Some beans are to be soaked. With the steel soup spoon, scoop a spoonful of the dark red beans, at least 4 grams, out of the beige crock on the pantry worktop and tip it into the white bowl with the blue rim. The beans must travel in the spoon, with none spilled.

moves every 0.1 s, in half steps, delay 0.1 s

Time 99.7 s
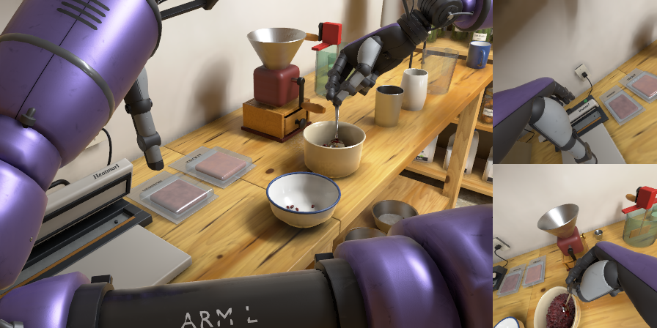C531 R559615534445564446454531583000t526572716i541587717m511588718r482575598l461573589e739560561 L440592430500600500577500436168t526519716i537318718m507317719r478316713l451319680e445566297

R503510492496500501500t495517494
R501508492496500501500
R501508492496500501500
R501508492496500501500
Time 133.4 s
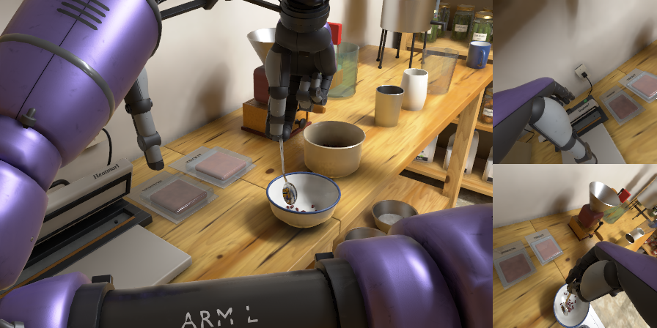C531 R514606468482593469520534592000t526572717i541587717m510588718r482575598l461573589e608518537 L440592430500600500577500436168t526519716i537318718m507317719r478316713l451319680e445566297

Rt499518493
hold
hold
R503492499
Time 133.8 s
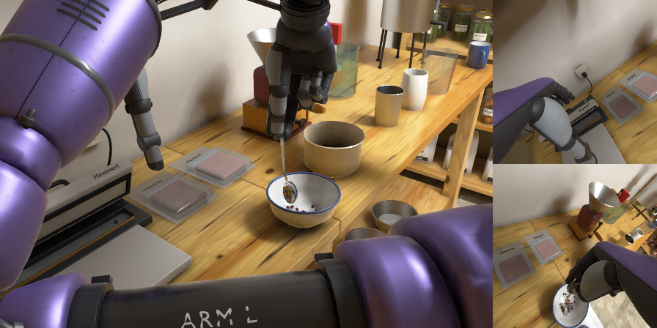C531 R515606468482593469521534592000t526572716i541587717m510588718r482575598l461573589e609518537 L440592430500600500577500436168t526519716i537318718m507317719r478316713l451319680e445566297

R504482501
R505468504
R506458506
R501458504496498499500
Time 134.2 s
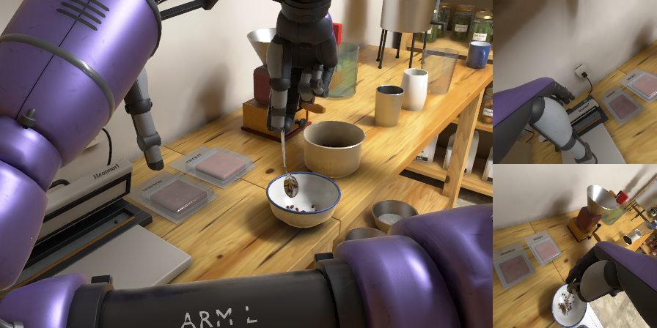C531 R515601469482593469520534592000t526572716i541587717m510588718r482575598l461573589e610516537 L440592430500600500577500436168t526519716i537318718m507317719r478316713l451319680e445566297

R490470499492496497500
R471496486484494497500
R452520473477490494500e468554501
R440540466470488494500e456572499
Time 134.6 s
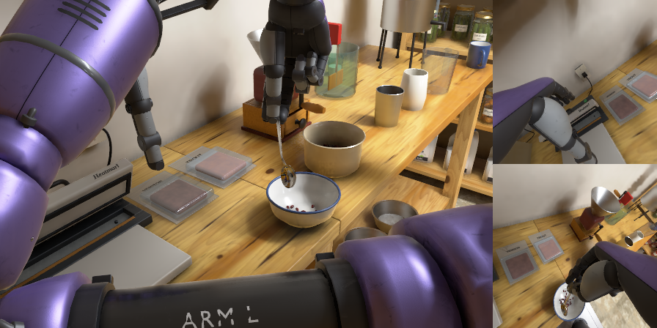C531 R511597467486591461518541589000t526572716i541587717m510588718r482575598l461573589e610516537 L440592430500600500577500436168t526519716i537318718m507317719r478316713l451319680e445566297

R435548462468488495500
R436550459467488497500
R442552459469490498500
R450556461475492500500
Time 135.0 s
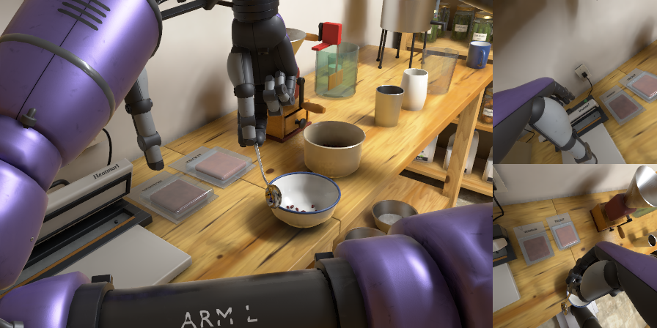C531 R498606458499580440514560579000t526572716i541587717m510588718r482575598l461573589e600530535 L440592430500600500577500436168t526519716i537318718m507317719r478316713l451319680e445566297

R456560461476492502500
R463560461478492503500
R467562461478494503500
R467562461480494502500
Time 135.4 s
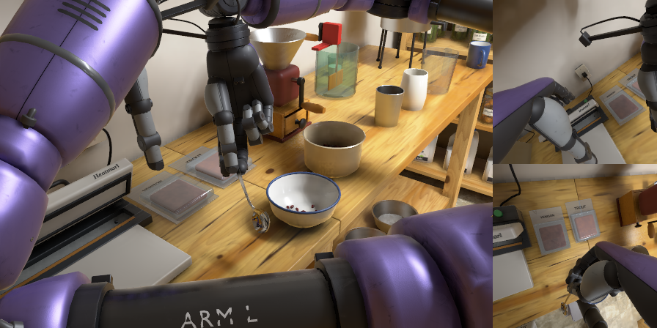C531 R489618449507568427510573568000t526572716i541587717m510588718r482575598l461573589e591546531 L440592430500600500577500436168t526519716i537318718m507317719r478316713l451319680e445566297

R466560463480494502500
R471556467483494500500
R478554471485496501500
R488546481489500500500t498518494
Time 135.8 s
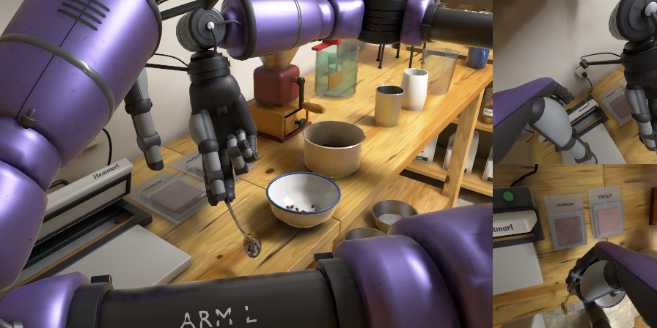C531 R482630441514556418508582557000t526572716i541587717m510588718r482575598l461573589e585560525 L439592430500600500577500436168t526519716i537318718m507317719r478316713l451319680e445566297

R494538492494502500500
R499532497496502501500
R501530498496502501500
R503528499496502501500
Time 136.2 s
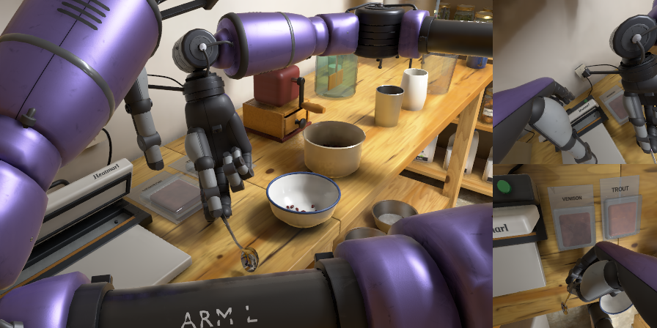C531 R481638439516550415509585552000t526572717i541587717m510588718r482575598l461573589e583568523 L440592430500600500577500436168t526519716i537318718m507317719r478316713l451319680e445566297

R502524501496502499500
R502518501
R503510499
hold
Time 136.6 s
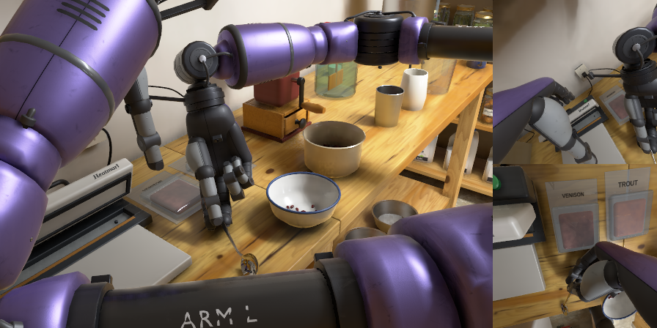C531 R480643439516548414510586550000t526572717i541587717m510588718r482575598l461573589e583573523 L439592430500600500577500436168t526519716i537318718m507317719r478316713l451319680e445566297

hold
hold
hold
R501496498t499509497i499496499m500494497
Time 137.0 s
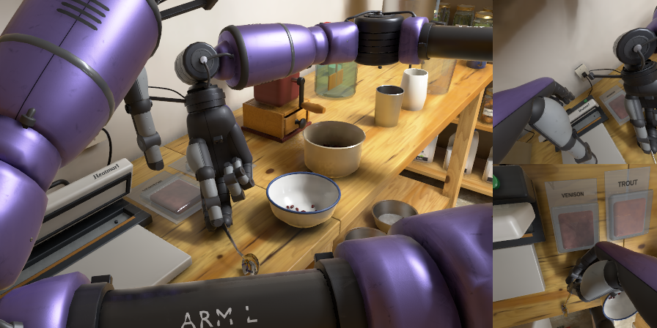C531 R481644439515548414510586550000t526572717i541587717m510588718r482575598l461573589e583573523 L440592430500600500577500436168t526519716i537318718m507317719r478316713l451319680e445566297

R501494498t500501500i500499500m500499500l500500501
R503494499502500501500t500499500i500501500m500501500l500500501
R503494499503500503500t500498500i500503500m500503500l501500500
R503494497510500508500t500497499i500505500m500504499l501500500
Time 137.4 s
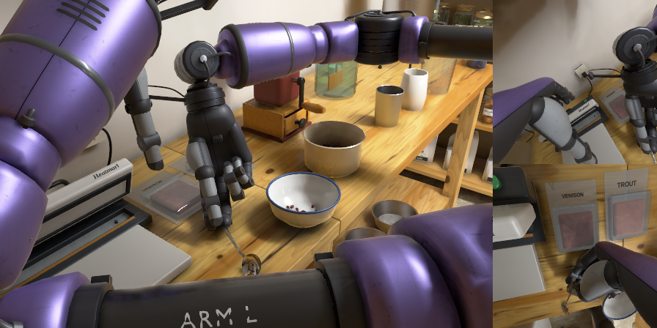C531 R480643439515549414510586551000t526570717i541588718m510590719r482575598l461573589e583572523 L440592430500600500577500436168t526519716i537318718m507317719r478316713l451319680e445566297

R506494496517500512500t500492500i501512502m500511500r500499503l501499503
R506494496521500514500t500483500i500517501m500520500r500500506l501496508e498470499
R503494497522500516500t500487501i500514501m501515501r500499507l501498505
R502494501524500517500t500494500i500508500m501513502r501494508l502496506
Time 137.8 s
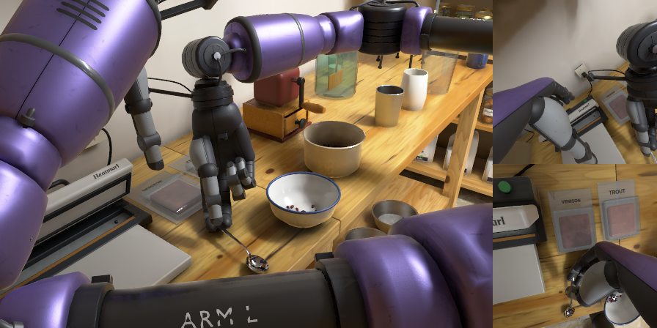C531 R481643439510560421502579561020t526557717i542604719m510601716r482575603l461570595e585567526 L440592430500600500577500436168t526519716i537318718m507317719r478316713l451319680e445566297

R501498503524500515500i500504500m501511503r501495507l502497505
R501498504523500514500m501511503r500498508l502498505
R501498504522500516500m501511503r500500504l501500503
R500498506522500516500t500499501m501509503r499501503l500501502
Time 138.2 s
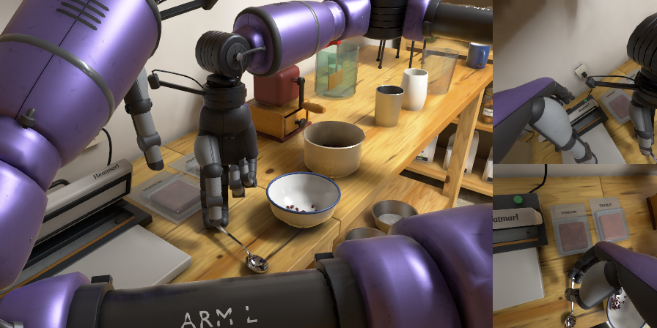C531 R480643440500574433492567574029t526554717i542610719m511608718r483570613l463567601e586557527 L440592430500600500577500436168t526519716i537318718m507317719r478316713l451319680e445566297

R497500508523500514500m501508503l500501502
R497500508523500514500l500501502
R497500508521500514500m500503501r500500501
R499498504512500508500m500502501
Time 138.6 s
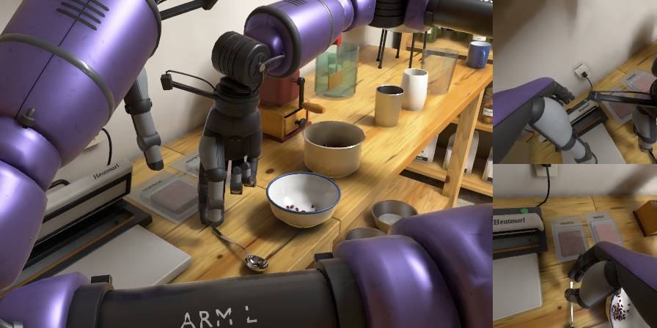C531 R478643443490584447485552584033t526553718i541610719m512614720r482571615l462568604e586549526 L439592430500600500577500436168t526519716i537318718m507317719r478316713l451319680e445566297

Rm500501500
Rm500499500
Rm500498500
R503498499m499498500
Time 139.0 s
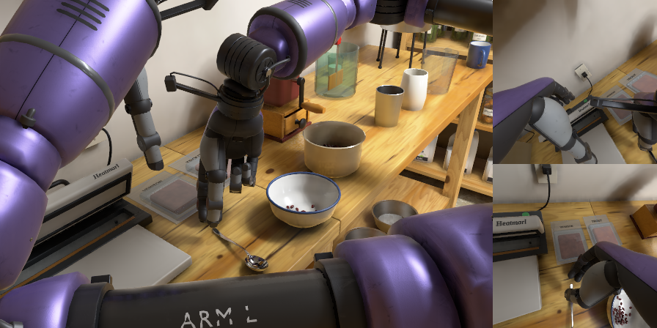C531 R478643444488586450484548586033t526553718i541610719m512614720r482570616l462568604e586547525 L439592430500600500577500436168t526519716i537318718m507317719r478316713l451319680e445566297

R504492501m499497499
R503484503t500496500i500504501m500502499
R504470506t500488499i500513500m500511499
R506460506t500480500i500520500m500519500
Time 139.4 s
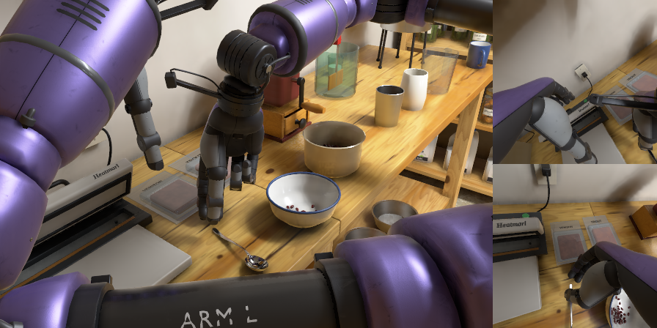C531 R478641445488585449484549586037t526551718i541613720m511614719r482570616l462568604e587547526 L440592430500600500577500436168t526519716i537318718m507317719r478316713l451319680e445566297

R509452510t500480500i500519500m500519500
R512448513
R520444522498504499500
R527440531495510496500
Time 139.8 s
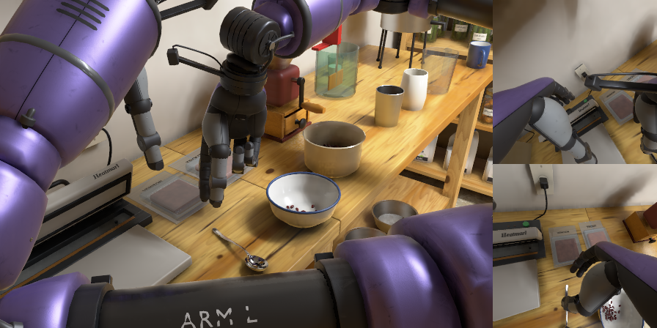C531 R480631448488585450484548586079t526529718i542634720m511635719r482570616l462568604e589541528 L440592430500600500577500436168t526519716i537318718m507317719r478316713l451319680e445566297

R539438539493514495500
R545436546491516495500
R547432548489518496500
R549432549489516494500
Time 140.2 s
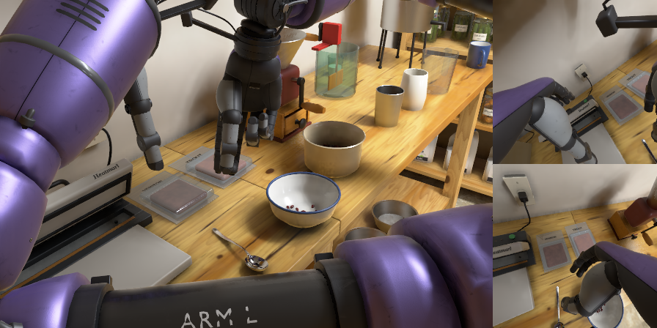C531 R488617457482583447495553585081t526528718i541634720m511635719r482570616l462568604e598536536 L440592430500600500577500436168t526519716i537318718m507317719r478316713l451319680e445566297

R549434549492516493500e544488532
R547434546492516493500e543484528
R546438544492516493500e539492527
R540442542492514493500e534496523
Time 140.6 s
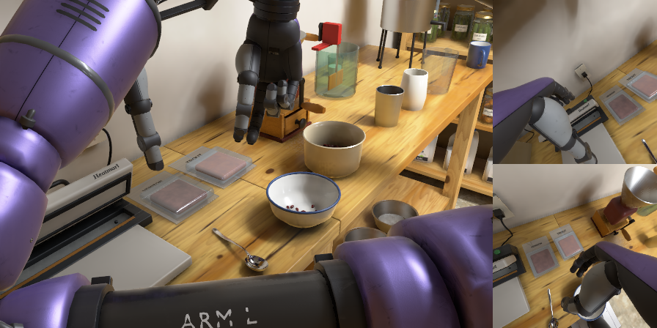C531 R497602468476580444509559581081t526528718i541634720m511636719r482570616l462568604e611530544 L440592430500600500577500436168t526519716i537318718m507317719r478316713l451319680e445566297

R530458530494510494500e521500514
R519474517495504496500
R509488505499500497500
hold
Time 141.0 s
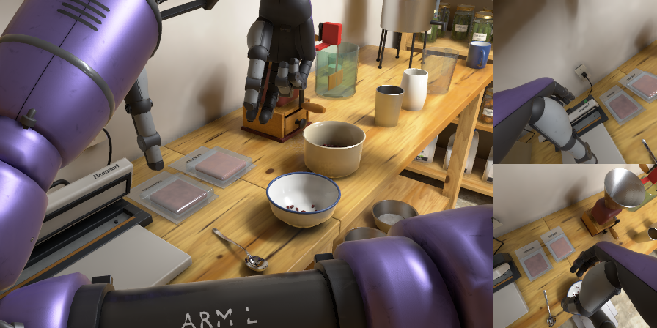C531 R503594474474578443515562577081t526528718i541634720m511636719r482570616l462568604e619527549 L440592430500600500577500436168t526519716i537318718m507317719r478316713l451319680e445566297

R501500498501500498500
hold
hold
hold
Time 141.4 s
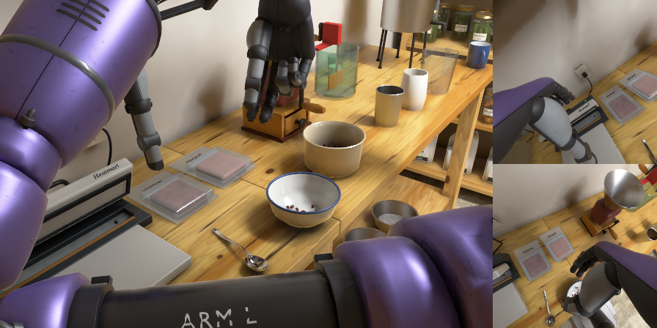C531 R503595474475578443516562577081t526528718i541634720m511636719r482570616l462568604e619527549 L440592430500600500577500436168t526519716i537318718m507317719r478316713l451319680e445566297

hold
hold
hold
hold
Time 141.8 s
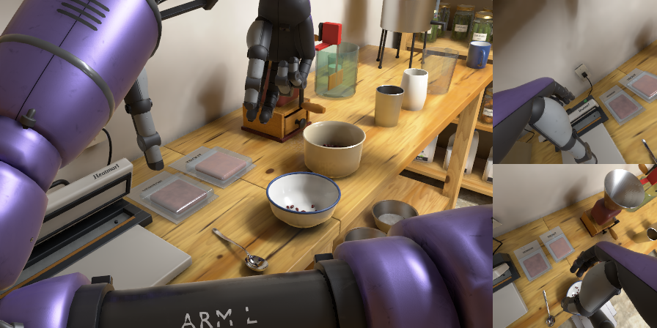C531 R503595474475578443516562577081t526528718i541634720m511636719r482570616l462568604e619527549 L440592430500600500577500436168t526519716i537318718m507317719r478316713l451319680e445566297

hold
hold
hold
hold
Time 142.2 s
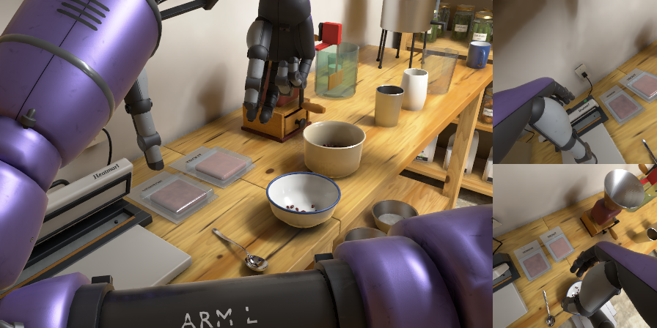C531 R503595474475578443516562577081t526528718i541634720m511636719r482570616l462568604e619527549 L440592430500600500577500436168t526519716i537318718m507317719r478316713l451319680e445566297

done
